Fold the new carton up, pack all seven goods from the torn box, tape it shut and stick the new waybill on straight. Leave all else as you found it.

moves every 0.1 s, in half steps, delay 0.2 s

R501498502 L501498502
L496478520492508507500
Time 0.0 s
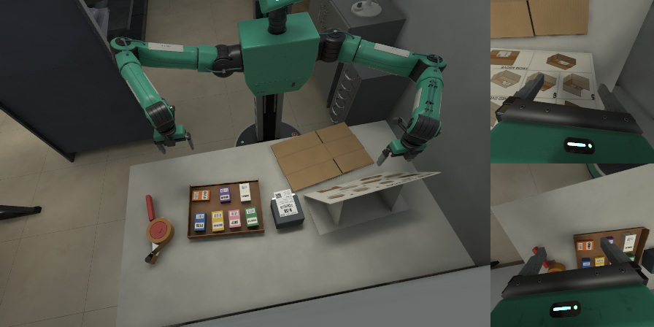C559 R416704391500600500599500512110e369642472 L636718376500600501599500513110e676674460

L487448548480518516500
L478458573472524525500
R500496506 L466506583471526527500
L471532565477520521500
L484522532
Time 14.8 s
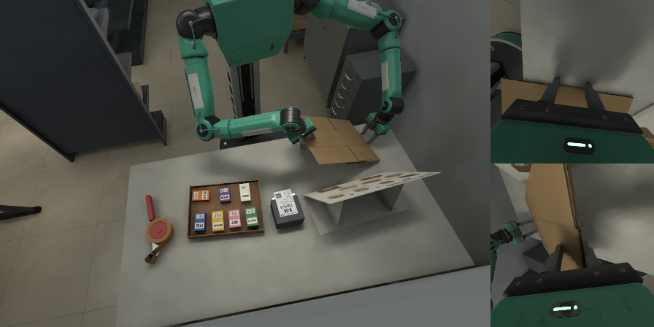C559 R557719407547587516418549471039e447703420 L640763439477597491535500406050e649665526

R492494509 L499500502501502496500
R486488510496500507500 L501500502503502491500
R478494504496500507500 L502500501506502484500
R472508496498500507500 L502500501506502479500
R464522490498500507500 L501502502506500479500
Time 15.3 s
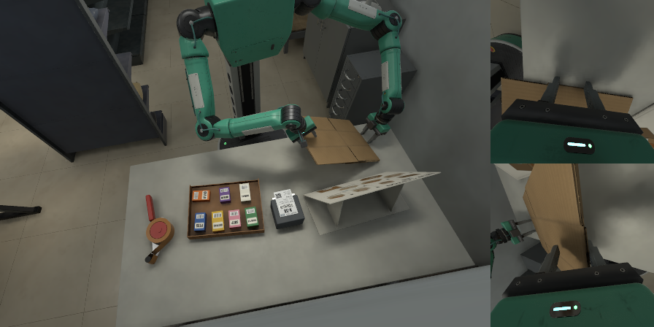C559 R556718408545588516417547471053e447703419 L640763439477597492534500406050e650664525

R459534489498500509500 L499502502507500481500
R459544487497500509500 L499502502504500486500
R463550488497500509500 L496500501502500493500
R467556489497500509500
R471558492497500509500 L494500500
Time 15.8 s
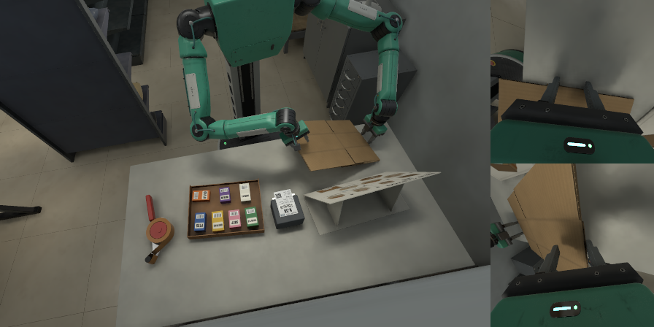C559 R547725406538592513413540470053e440703419 L640763439495600498533500406050e649665522

R473558493497500509500
R477554494496500507500e493510512
R482548495498500507500e498510513
R484544496498500507500
R489534497
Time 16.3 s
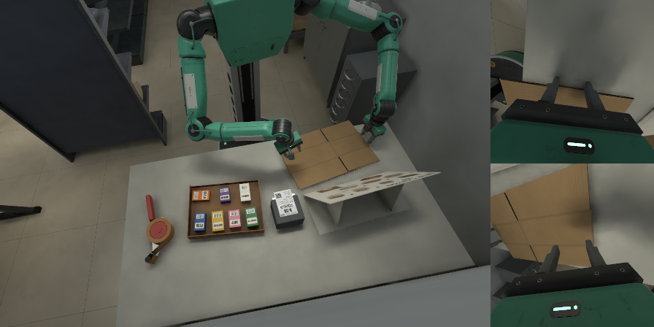C559 R540740404530595510411532468053e435705421 L640763439496600499533500406050e649665522

R491524498499500502500
R496512499
hold
hold
R496500501500500500490
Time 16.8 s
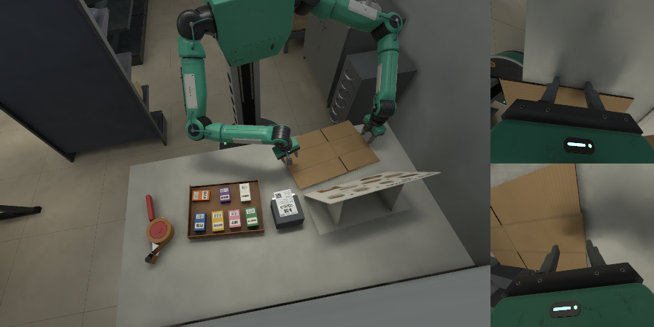C559 R538748403526596509409528468053e434706423 L640763439496600499533500406050e649665522

R484516496501500496500
R473534493503500491500
R473542493503500489500
R484538496502500491500
R496534499
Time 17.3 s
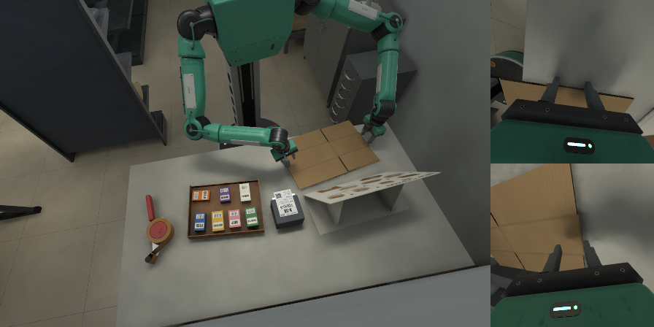C559 R536752402529595510410531468043e431707425 L640763439496600499533500406050e649665522

R504526501
R510516505
R514506506
R519502509
R526498509
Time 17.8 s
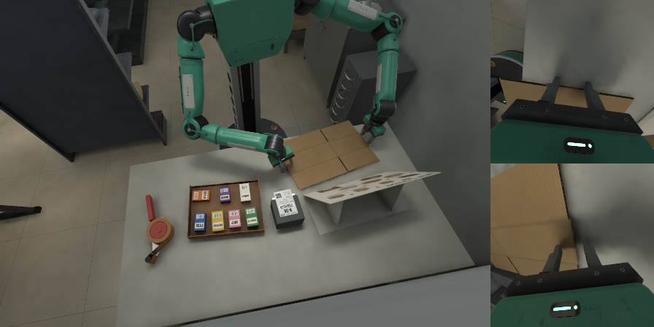C559 R535760402532594511412534469043e429709427 L640763439496600499533500406050e649665522

R526498511
R524496512
R527486513
R529476512
R527470513
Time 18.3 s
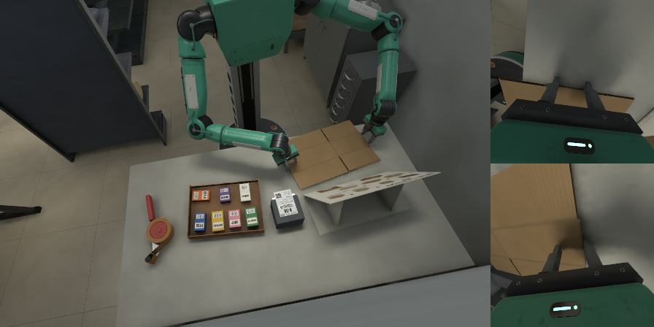C559 R540761403531594511411533469045e435710428 L641763440497600499533500406050e649664522

R525472514502498493507
R523480514
hold
hold
hold
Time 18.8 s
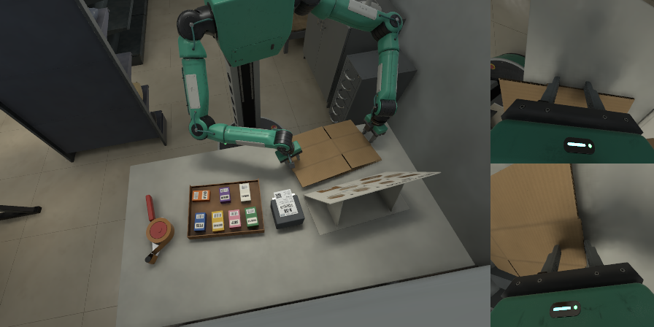C559 R542756404529595510410531468047e437708426 L642763440498600500534500406050e649664522

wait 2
R519474513 L477500494
R520450513 L479500494498500507500
R522436512
R523436514502498493510
R532436518501500498500 L480500496497500509500
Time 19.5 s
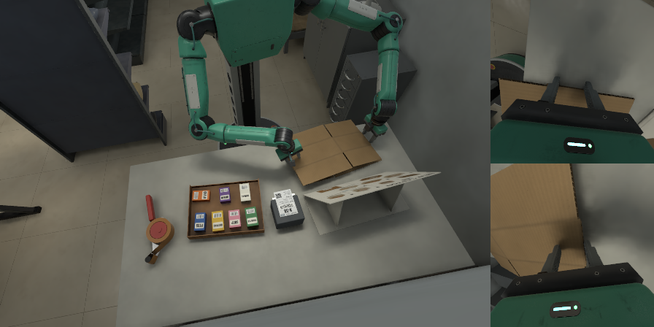C559 R543751404530595510410531468047e437708425 L642763440498600500534500406050e649664522

R541434517500500500491 L482500497496500514500
R548434521501498496500e552490491 L487498498494500521500
R551438525503498491491 L489498497490500524500
R555446525505500488500 L489498497491500526500
R559456524505500488490 L489498497491500526500
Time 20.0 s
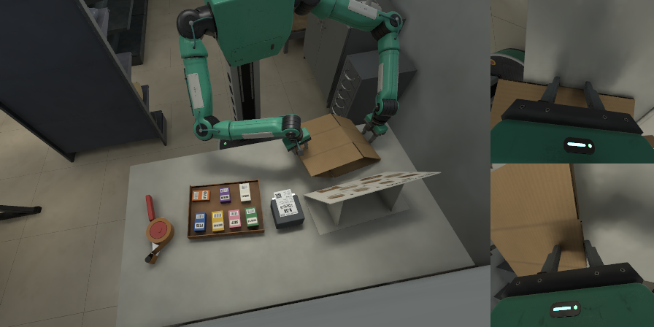C559 R551735407530595510411532468048e445704421 L641763440491600497534500406050e649664523

R562466526505498488500 L487498498490500524500
R559476524503498489500 L489498497492500523500
R559486524502500491500 L489500497492500523500
R559494524 L489500497492500521500
R557504525 L489500497493500519500
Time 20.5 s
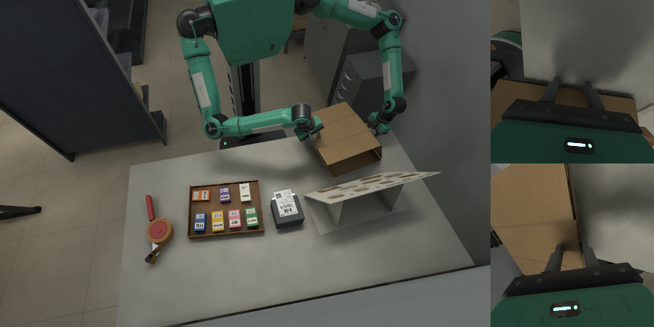C559 R565722412540590514415543470038e456702421 L641763440472595490534500406050e649665526

R553510524501498502506 L489500497495500518500
R548518521 L489500497494500516500
R546522520 L493496498494500516500
R543528519501500502500e542500523 L509476503
R541532517 L533450511
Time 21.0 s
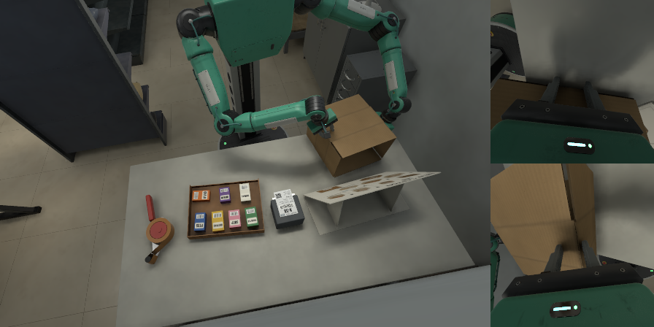C559 R580719417542589514416545470039e469699422 L641762440458589485534500406050e649667527

R539536518 L562424519
R541538517 L580414531
R542544517 L587410533
R542548517 L591408532
R536550515 L589416532
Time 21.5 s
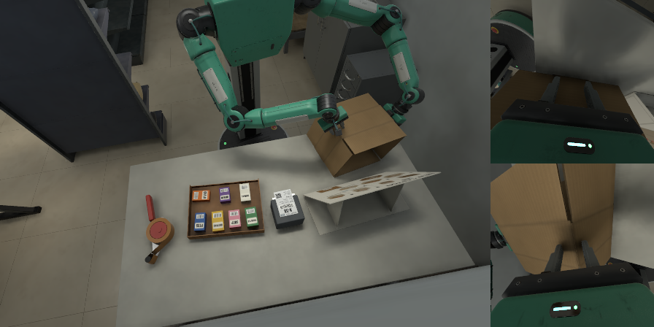C559 R591721422544589515417546470039e479698427 L649752443454587484534500406050e651660532

R526546511e531488512 L582428530
R522528510498500501510e523484501 L550454521
R517516509e520482496 L515482510
R515510508500500500490 L497496503500500500500
R512502507
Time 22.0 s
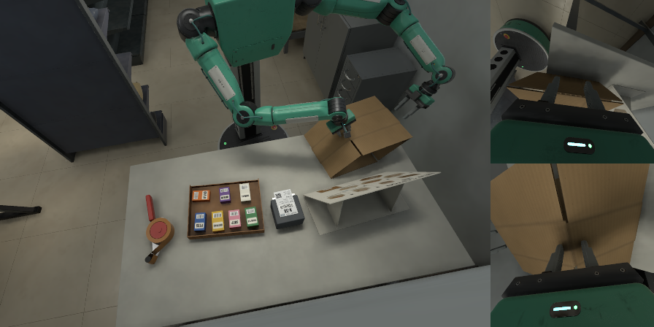C559 R602731426542590515416544470045e487695430 L673731451454587484534500406050e653652536

R508500506 L498498501
hold
hold
hold
hold
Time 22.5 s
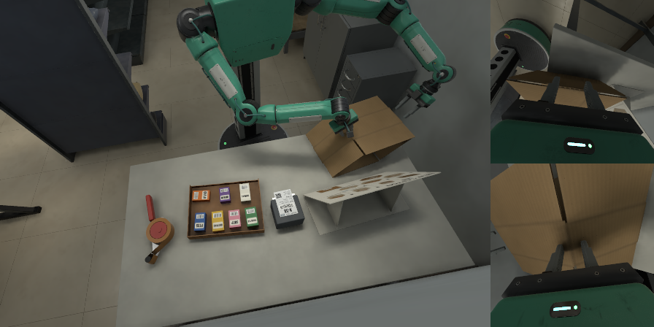C559 R605732427542590515416544470035e490693430 L673730451454587484534500406050e653652536

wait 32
L496496501
hold
hold
L498498501
hold
hold
hold
hold
hold
hold
hold
hold
hold
R496498499
R480486496
R461472489
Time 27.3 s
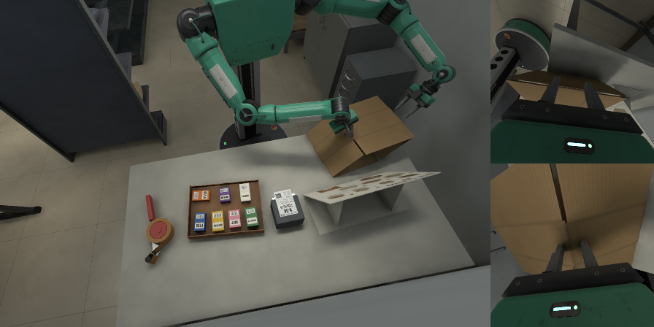C559 R605732427542590515416544470035e490693430 L673730451454587484534500406050e653652536

R444458481
R435452478 L493496506496502499500
R429454477 L477498530473510502500
R424462477500500500535 L460498554451520504495
R429470479 L451494560439524506500
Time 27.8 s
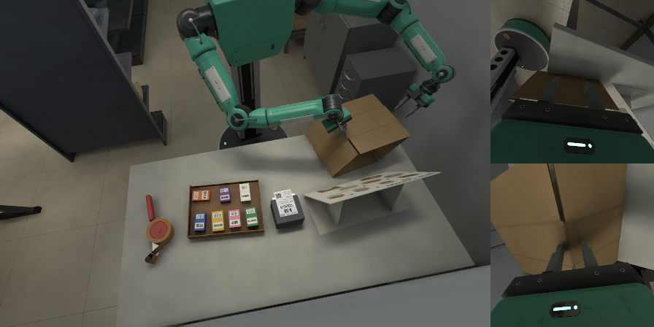C559 R595725423542590515416544470035e481694425 L672730451454587483533499406050e653652537

R436478481 L450492548435524505500
R442482480 L453494531435524505500
R446484480501500498500 L455496517435526507500
R463484488507504475500e439536514 L457494504435526507500
R479484494511508451475 L463492494435524505500
